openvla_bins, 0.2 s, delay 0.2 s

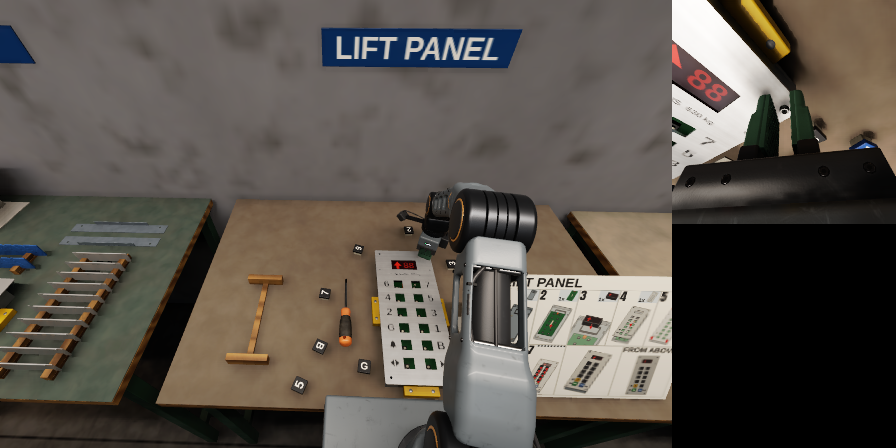R 274 86 900, 0 70 72, 48 -63 61, 15. Base. Camera 758, 0 -70 -72

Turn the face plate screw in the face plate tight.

128 128 128 128 66 62 40 128 128 128
